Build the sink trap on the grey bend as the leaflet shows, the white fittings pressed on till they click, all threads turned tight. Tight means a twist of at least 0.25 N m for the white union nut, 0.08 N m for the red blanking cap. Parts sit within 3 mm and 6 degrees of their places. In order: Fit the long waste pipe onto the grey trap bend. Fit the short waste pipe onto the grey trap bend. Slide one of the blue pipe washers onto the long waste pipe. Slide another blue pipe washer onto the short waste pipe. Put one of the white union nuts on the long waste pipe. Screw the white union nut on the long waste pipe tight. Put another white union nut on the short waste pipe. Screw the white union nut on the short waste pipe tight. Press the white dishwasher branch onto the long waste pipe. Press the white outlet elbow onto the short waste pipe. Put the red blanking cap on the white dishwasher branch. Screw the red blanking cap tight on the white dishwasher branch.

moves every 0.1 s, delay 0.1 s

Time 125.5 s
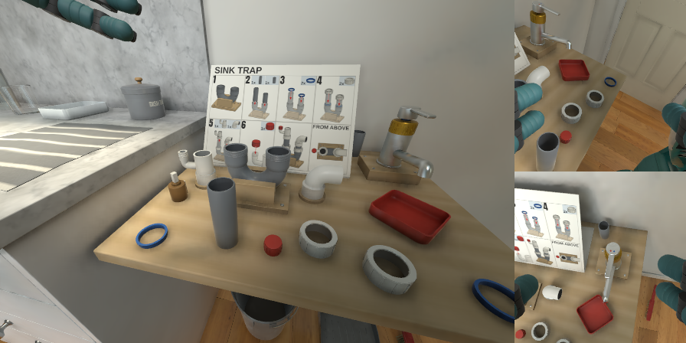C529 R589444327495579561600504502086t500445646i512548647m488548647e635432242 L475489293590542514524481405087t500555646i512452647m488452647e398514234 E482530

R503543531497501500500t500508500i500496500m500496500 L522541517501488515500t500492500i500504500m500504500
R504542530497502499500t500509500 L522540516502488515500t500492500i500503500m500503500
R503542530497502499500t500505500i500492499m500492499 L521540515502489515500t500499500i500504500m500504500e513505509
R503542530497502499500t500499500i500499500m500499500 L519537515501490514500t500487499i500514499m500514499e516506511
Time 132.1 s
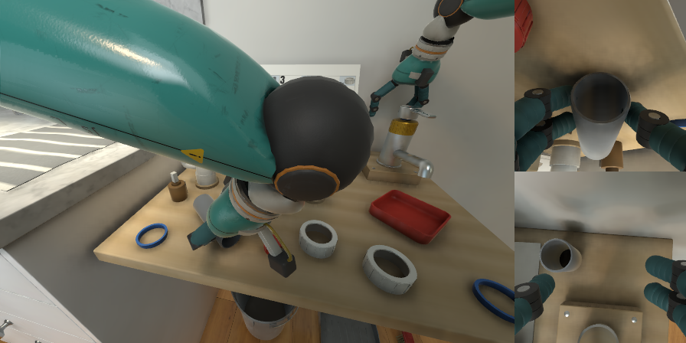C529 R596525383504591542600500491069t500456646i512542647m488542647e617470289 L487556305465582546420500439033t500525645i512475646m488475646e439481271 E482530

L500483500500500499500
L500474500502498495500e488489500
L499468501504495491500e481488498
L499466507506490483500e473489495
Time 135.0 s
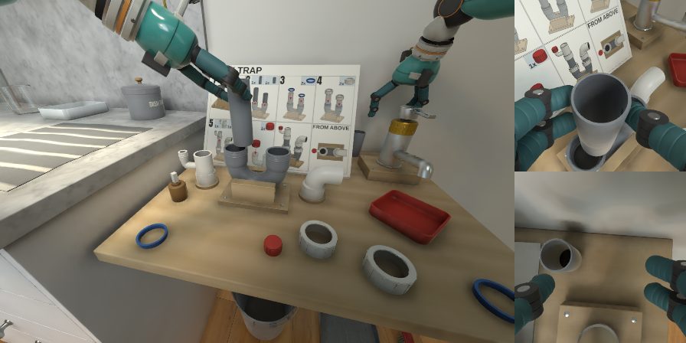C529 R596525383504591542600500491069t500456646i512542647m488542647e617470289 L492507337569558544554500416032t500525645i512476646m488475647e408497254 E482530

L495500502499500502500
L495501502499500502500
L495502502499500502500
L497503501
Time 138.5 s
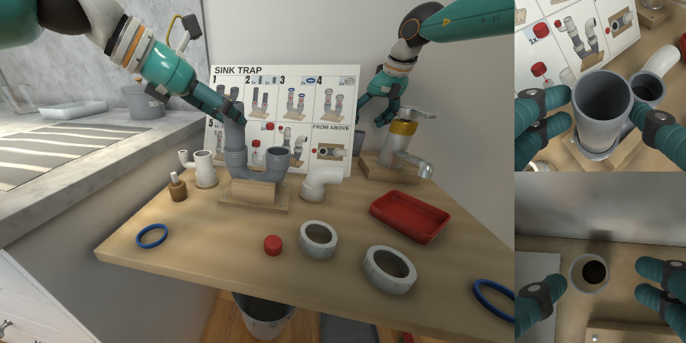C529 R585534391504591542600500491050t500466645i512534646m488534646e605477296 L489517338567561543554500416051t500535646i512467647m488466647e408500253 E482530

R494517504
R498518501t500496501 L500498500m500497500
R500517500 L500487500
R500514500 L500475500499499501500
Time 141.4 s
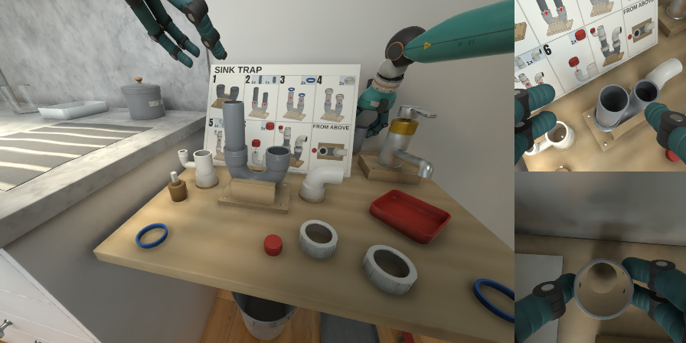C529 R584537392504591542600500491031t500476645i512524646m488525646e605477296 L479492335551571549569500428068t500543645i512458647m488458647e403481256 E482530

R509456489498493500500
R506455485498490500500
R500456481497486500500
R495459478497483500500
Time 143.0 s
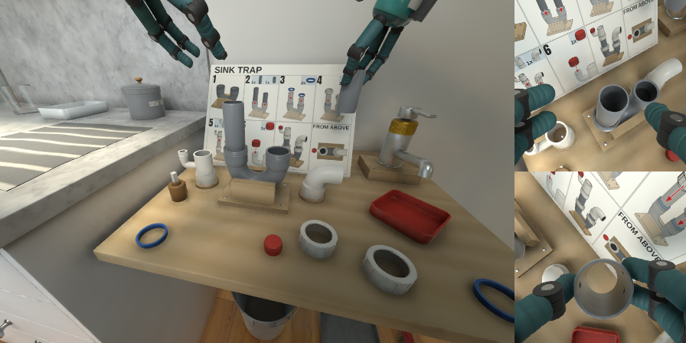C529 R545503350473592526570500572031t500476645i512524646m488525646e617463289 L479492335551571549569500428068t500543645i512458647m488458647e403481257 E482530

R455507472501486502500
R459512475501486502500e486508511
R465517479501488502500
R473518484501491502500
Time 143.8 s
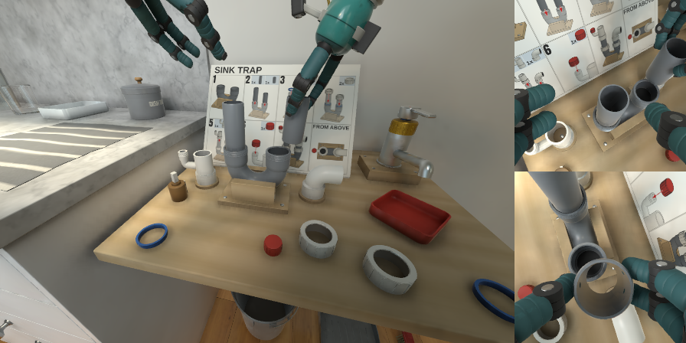C529 R519513334463591520546500589031t500476645i512524646m488525646e609470295 L479492335551571549569500428068t500543645i512458647m488458647e403481256 E482530

hold
hold
R499500500
R497501499
R495502499500499499500
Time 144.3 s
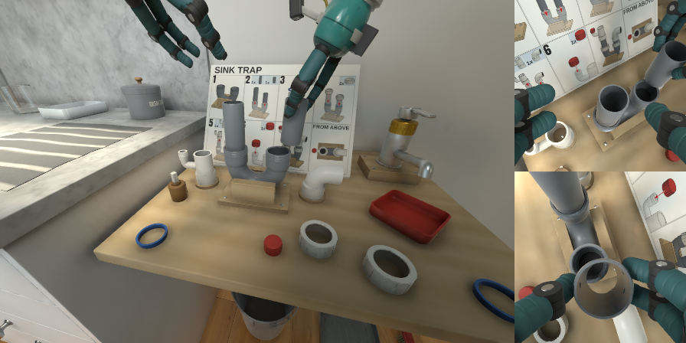C529 R519513334463591520546500589031t500476645i512524646m488525646e608471295 L479492335551571549569500428068t500543645i512458647m488458647e403481256 E482530

R495502499t500521492m500480493
R495502499500500499500
R495502499
R495502499500500499500
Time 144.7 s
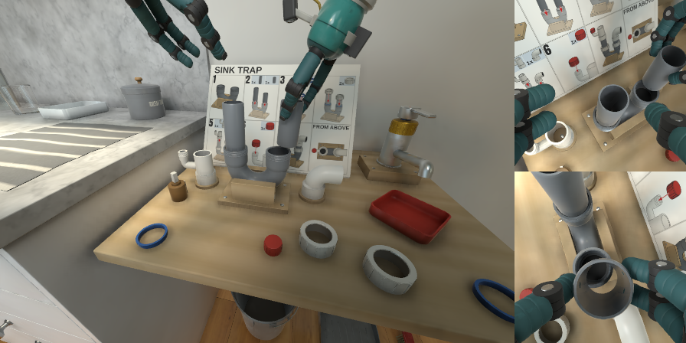C529 R516514334464591519546499589031t500476645i512523646m488525646e606471297 L479492335551571549569500428068t500543645i512458647m488458647e403481256 E482530

R495502499
R495501499500500499500
R495501499500500498500
R495502499
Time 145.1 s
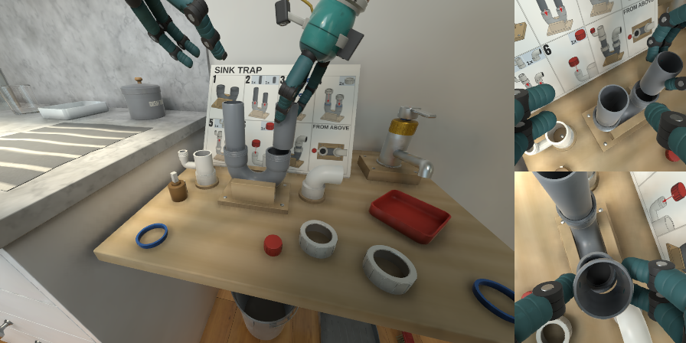C529 R514515333465592519546498589031t500476645i512523646m488525646e603472298 L479492335551571549569500428068t500543645i512458647m488458647e403481256 E482530

R495503499
R496504499
R498504500500500499500
R500505500
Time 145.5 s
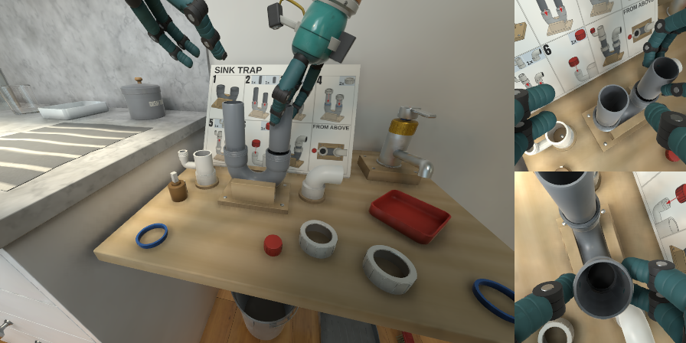C529 R512516333466592519546498589031t500476645i512523646m488525646e602473299 L479492335551571549569500428068t500543645i512458647m488458647e403481256 E482530

R500505500
R500505500
R500505500
R500506500
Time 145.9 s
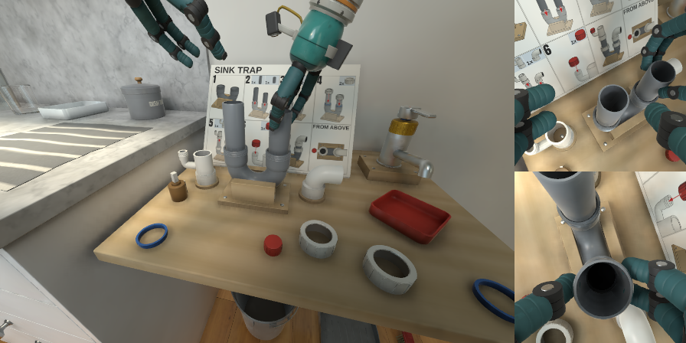C529 R512518333467592519546498589031t500476645i512523646m488525646e602474299 L479492335551571549569500428068t500543645i512458647m488458647e403481256 E482530

R500506500
R500505500
R500505500
R500506500
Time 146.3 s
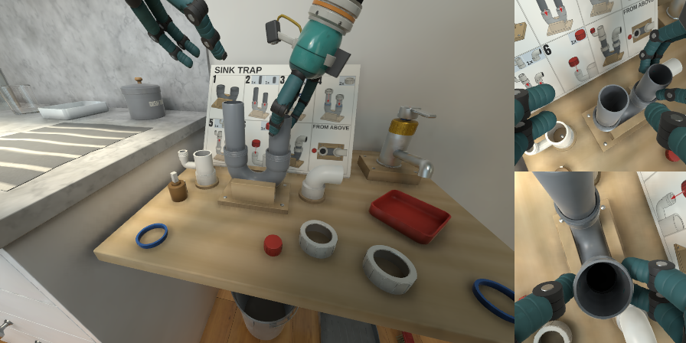C529 R513521333467592519546498589031t500476645i512523646m488525646e602475299 L479492335551571549569500428068t500543645i512458647m488458647e403481256 E482530

R500506500
R500505500
R500505500
R500504500
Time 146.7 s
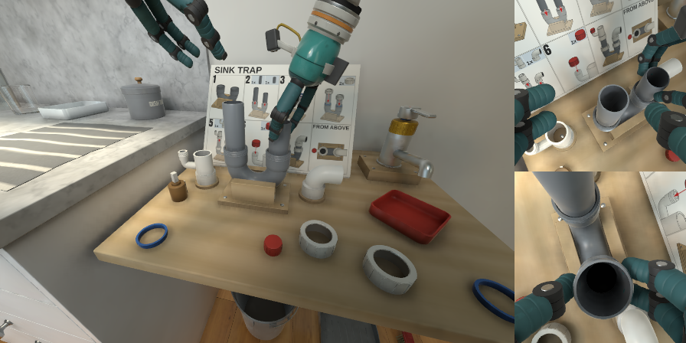C529 R513523333467592519546498589031t500476645i512523646m488525646e602476298 L479492335551571549569500428068t500543645i512458647m488458647e403481256 E482530

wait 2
Rt500511497i500492498m500490497
Rt500501500i500499500m500499500
Rt500499500i500501500m500501500
Rt500498500i500503500m500503500
Rt500497500i500504500m500504500
Rt500491500i500508500m500508500
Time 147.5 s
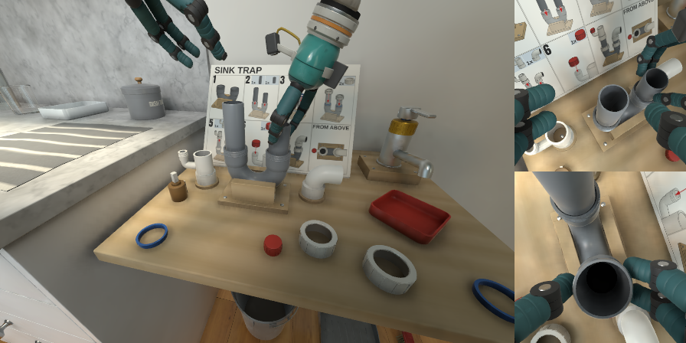C529 R513524333467592519546498589036t500473645i512526646m488528646e602476298 L479492335551571549569500428068t500543645i512458647m488458647e403481256 E482530

Rt500489500i500510500m500509500
Rm500507500
hold
hold
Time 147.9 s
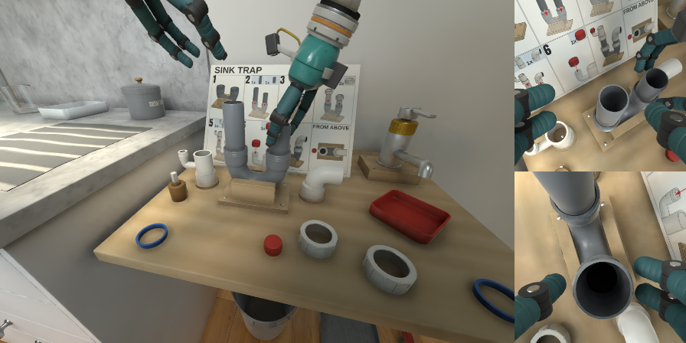C529 R513524333467592519546498589055t500463645i512535646m488536646e602476298 L479492335551571549569500428068t500543645i512458647m488458647e403481256 E482530

hold
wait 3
R500492500
R500482500
R500474500
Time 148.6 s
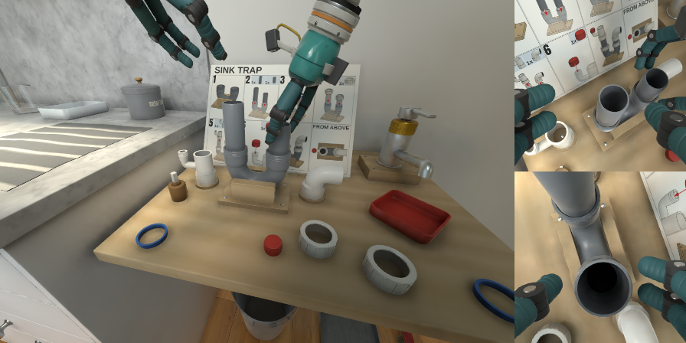C529 R513520333467592519546498589057t500462645i512536646m488537646e602475299 L479492335551571549569500428068t500543645i512458647m488458647e403481256 E482530

R500471500
R500476500
R500485500
hold
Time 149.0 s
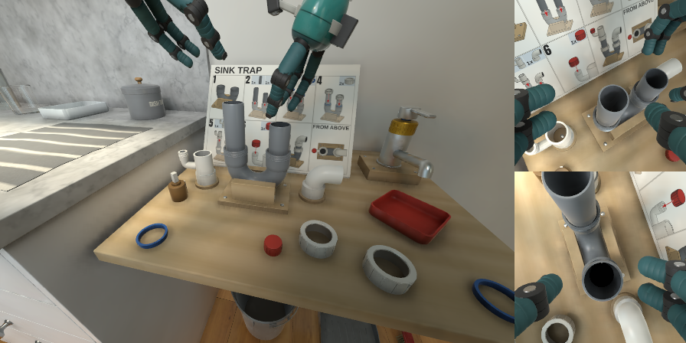C529 R512510333467592519546498589057t500462645i512536646m488537646e601470299 L479492335551571549569500428068t500543645i512458647m488458647e403481256 E482530

R500498501
hold
hold
B500500499
B501502492
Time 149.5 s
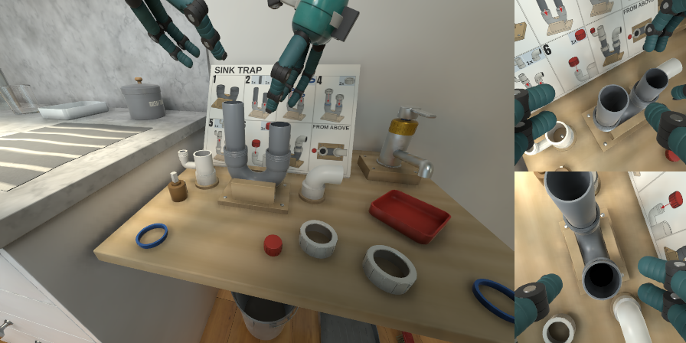C529 R512510333467592519546498589057t500462645i512536646m488537646e601470299 L479492335551571549569500428068t500543645i512458647m488458647e403481257 E482530

B502505480
B503509465
B504512452
B505514441
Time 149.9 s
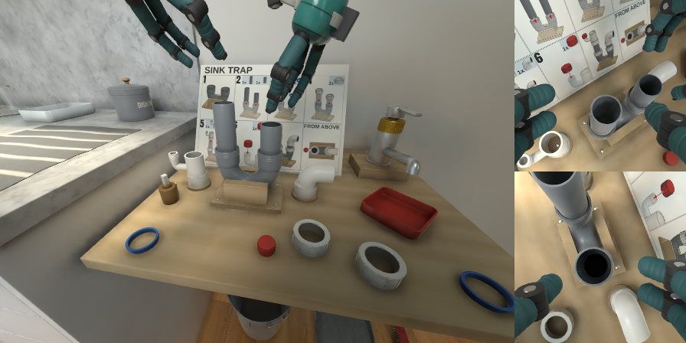C529 R512510333467592519546498589057t500462645i512536646m488537646e602470297 L479492335551571549569500428068t500543645i512458647m488458647e403481259 E482530

B506516433
B506517429
B506518428
B506517430
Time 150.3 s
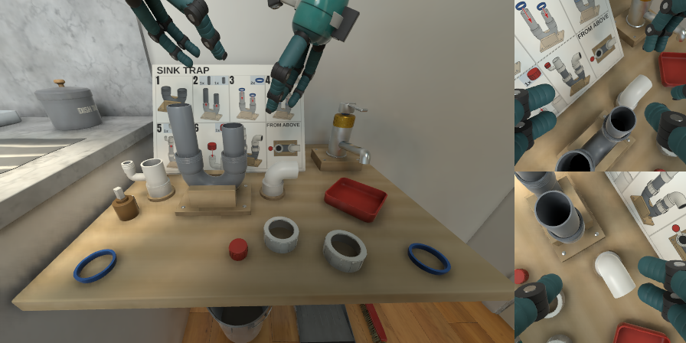C529 R512510333467592519546498589057t500462645i512536646m488537646e603470297 L480492335551571549569500428068t500543645i512458647m488458647e403481259 E482530

B506516436
B505513444
B504511454
B502508467
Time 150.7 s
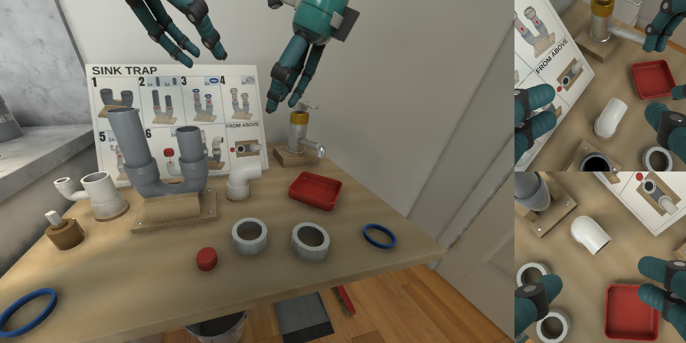C529 R512510333467592519546498589057t500462645i512536646m488537646e602470298 L479492335551571549569500428068t500543645i512458647m488458647e403481258 E482530

B501504482
hold
hold
hold
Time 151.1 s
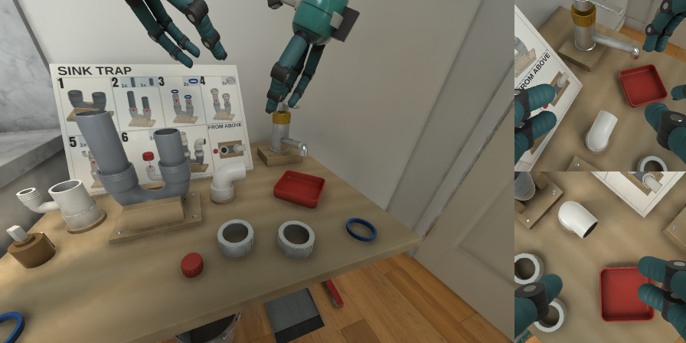C529 R512510333467592519546498589057t500462645i512536646m488537646e601470300 L479492335551571549569500428068t500543645i512458647m488458647e403481256 E482530

hold
E501500
E516501
E541502
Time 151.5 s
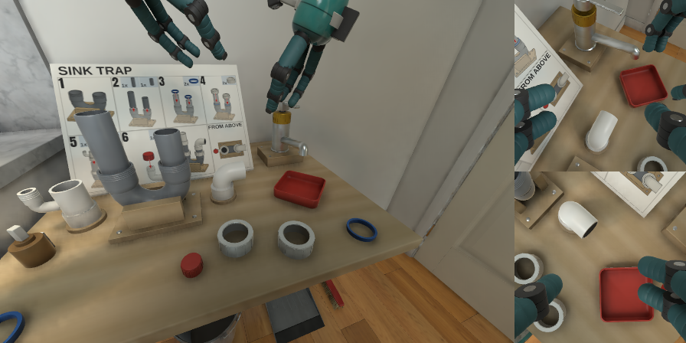C529 R513510333467592520546498589057t500462645i512536646m488537646e601470299 L480492335551571548569500428068t500543645i512458647m488458647e403481257 E482530

E565503
E570504
E552503
hold
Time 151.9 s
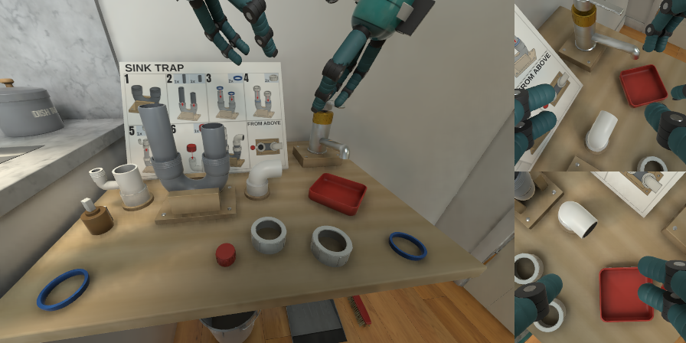C530 R539509327473592527567498575057t500462645i512536646m488537646e616470272 L507492337561571534549500413068t500543645i512458647m488458647e413481280 E497530

hold
hold
hold
hold
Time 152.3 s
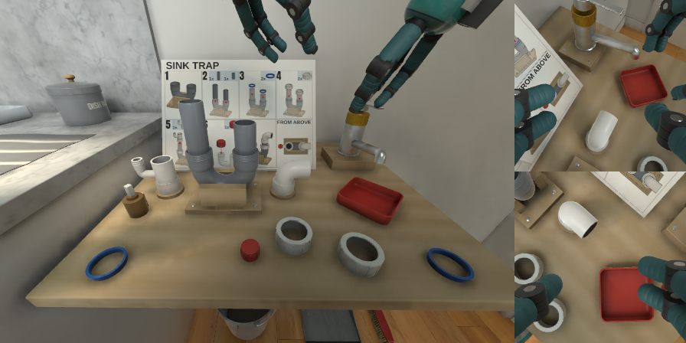C530 R545509324475592529571498570057t500462645i512536646m488537646e618469265 L514492336563571530543500410068t500543645i512458647m488458647e417481286 E501531

hold
R500487500499499498500t500497500i500503500m500503500 L493507491499500503500
R502478498497498497500t500495500i500506500m500505500 L485516481498500506500
R508492489496497495500 L478522473496500508500
R516514478494497493500 L473527468495500510500
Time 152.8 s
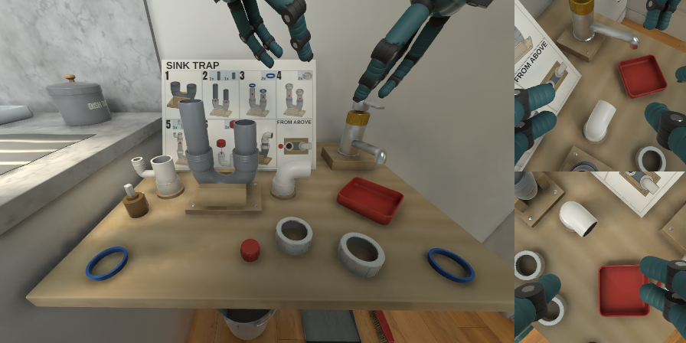C530 R546504323477594526570498572063t500459645i512540646m488540646e618466265 L510497331559575529544500410068t500543645i512458647m488458647e411482284 E501531

R520529474494497493500 L472529466495501511500
R521535474495497494500 L472529466495501511500
R520538474495497494500 L471530468495501511500
R520537474495497495500 L469530470495500511500
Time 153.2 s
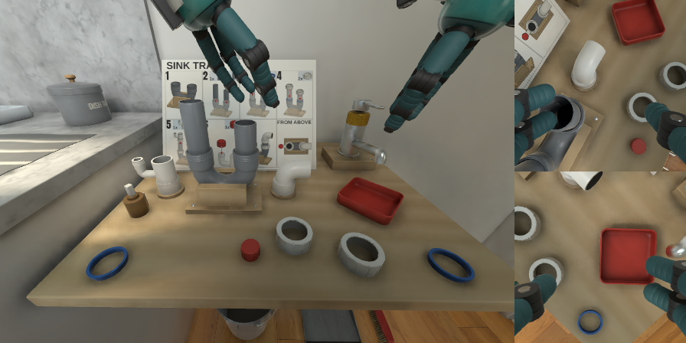C530 R555517312486597517566496575067t500458645i512542646m488541646e623469259 L497510316547586523543501410068t500543645i512458647m488458647e401484278 E501531

R519537474495497495500 L467530472494500511500
R520537474495497494500 L465530475494501511500
R520537475494497494500 L463530478495501511500
R519537475494497495500 L461530480495501512500
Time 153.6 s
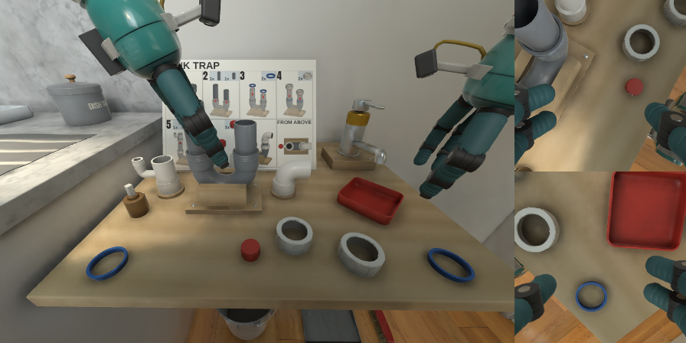C530 R563533300493599509562497578067t500458645i512542646m488541646e628473252 L481523304532593516542501409068t500543645i512458647m488458647e392485272 E501531

R518534477495497496500 L460530483494501511500
R515529480496497496500 L460530485494500511500
R510523486497498497500 L459530486495500511500
R505518493498499498500 L459529488495501511500
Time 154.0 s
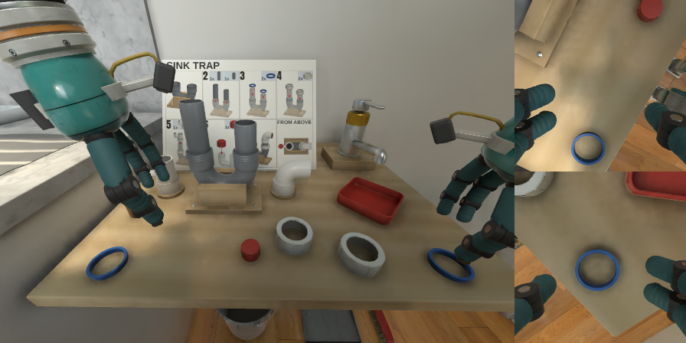C530 R571547291499600502559499581067t500458645i512542646m488541646e630477247 L463537296516598508542501409068t500543645i512458647m488458647e383486264 E501531

R502510498 L462527490495500510500
L468525491496500508500
L480522494497500506500
L492518497498500504500
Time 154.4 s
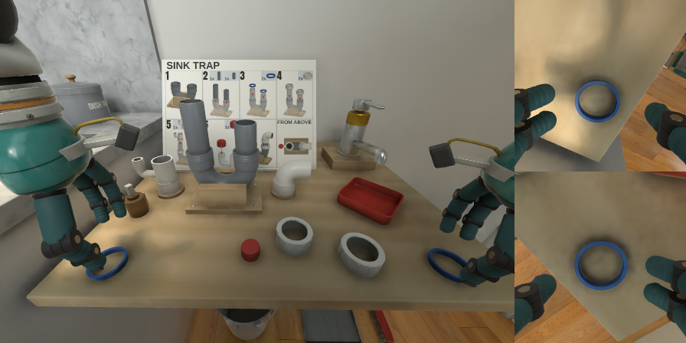C530 R572551290500600500558499581067t500458645i512542646m488541646e630478247 L448549292503600502541500409068t500543645i512458647m488458647e379486258 E501531

L498510500
hold
hold
hold
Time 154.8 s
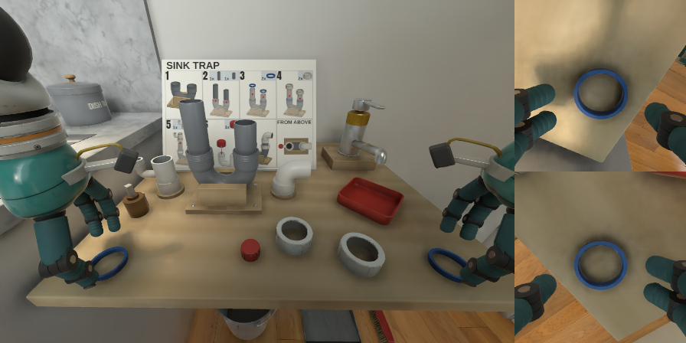C530 R572551290500600500558499581067t500458645i512542646m488541646e630478247 L446552292500600501541500409068t500543645i512458647m488458647e380488259 E501531

L502510499t500499500i500501500
L503519498500500501500t500489499i500508499m500508499
L501518499t500497500i500503500m500503500
L500511500t500490499i500508499m500508499
Lt500502500i500500501m500500501
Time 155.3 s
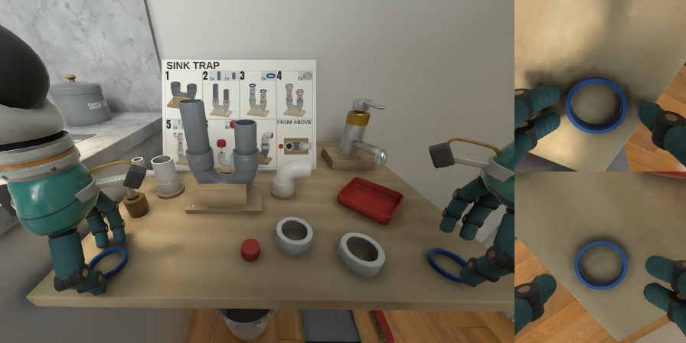C530 R571551290500600500558499581067t500458645i512542646m488541646e630478247 L447558291499600501541501409057t500537645i512463646m488463646e381491258 E501531

Li500499501m500499501
Lt500503501
Lm500498500
Lt500496500i500504500m500504500
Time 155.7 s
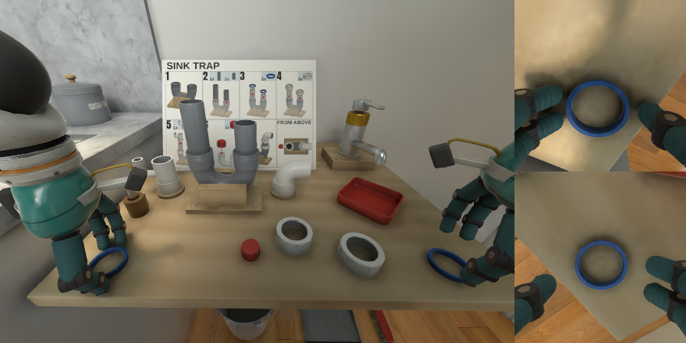C530 R571551290500600500558499581067t500458645i512542646m488541646e630478247 L447558291499600501541502409057t500538645i512463646m488463647e381491259 E501531

L500504500500501500500t500488500i500512500m500512500
L500503500
Lt500488500i500511500m500511500
Lt500497500i500501500m500502500
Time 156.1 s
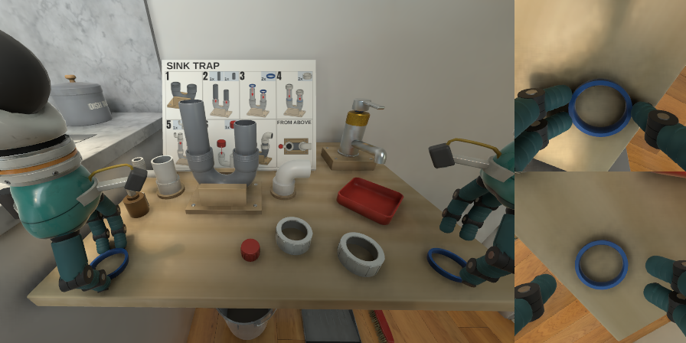C530 R571551290500600500558499581067t500458645i512542646m488541646e630478247 L447558291499600501540501409043t500532646i512472647m488472647e381491259 E501531

L499504501501499501500t500493498i500503499m500504499
Lt500488497i500506498m500507498
hold
Lt500488497i500507498m500508498
L498503501
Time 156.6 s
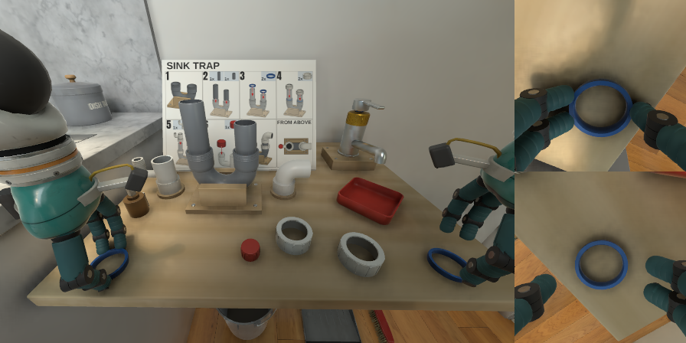C530 R571551290500600500558499581067t500458645i512542646m488541646e630478247 L447558291499600501541502409042t500531645i512473646m488473646e381491259 E501531

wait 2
L499499501
L499492501
L499474500501499500500
L500457500500498500500
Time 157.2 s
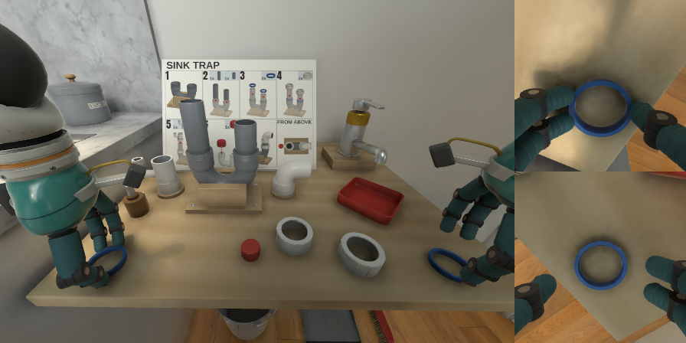C530 R572551290500600500558499581067t500458645i512542646m488541646e630478247 L447553291499600502542502409041t500531645i512473646m488473646e380489259 E501531

L502450502500497500500
L505449506499497500500
L510451514499497500500
L515455523499497500500
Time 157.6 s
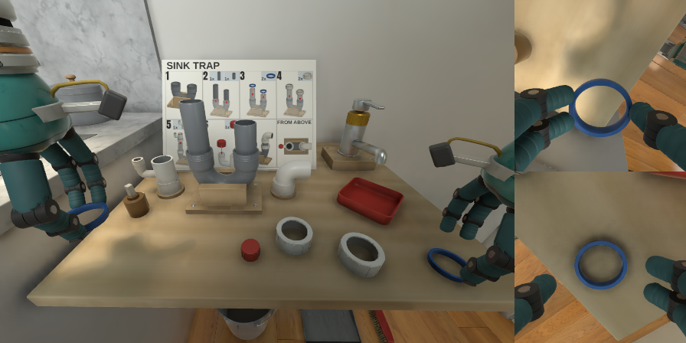C530 R571551290500600500558499581067t500458645i512542646m488541646e630478247 L449531294499600502546502411041t500531645i512473646m488473646e382478264 E501531

L520460530499497500500
L523465533499497500500e528481528
L524467534500497500500e529473526
L524467535500497500500e529467523
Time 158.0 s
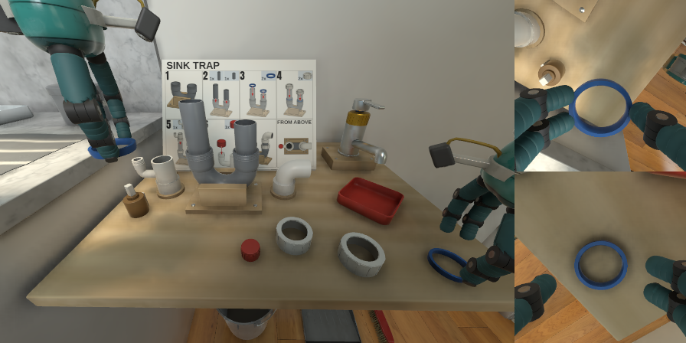C530 R571551290501600500558499581067t500458645i512542646m488541646e630478247 L459515308499600501550501413041t500531645i512473646m488473646e393469275 E501531

L524467535500497500500e532469520
L523469534500497500500e533470517
L522475532501497500500e531476514
L519486527501497500500
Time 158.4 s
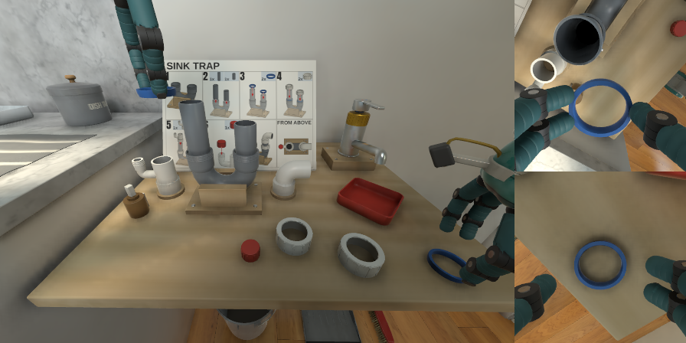C530 R571551290501600500558499581067t500458645i512542646m488541646e630478247 L469501323499600501554501416041t500531645i512473646m488473646e408457283 E501531

L511501516500498500500
L504512507
L500511502
L500504500501499499500
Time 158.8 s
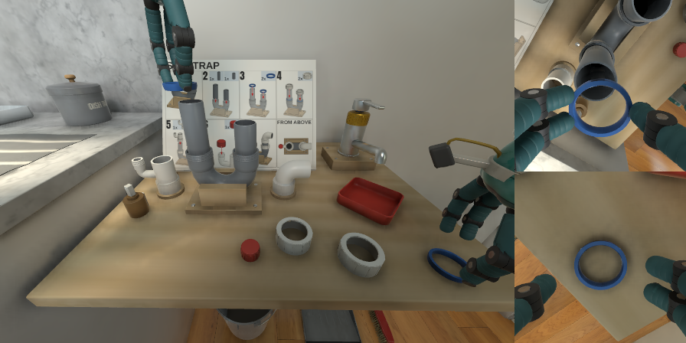C530 R572551290500600500558499581067t500458645i512542646m488541646e630478247 L472504328499600500556501417041t500531645i512473646m488473646e412458286 E501531

hold
L500500499500500500500
L500501501
L503505505
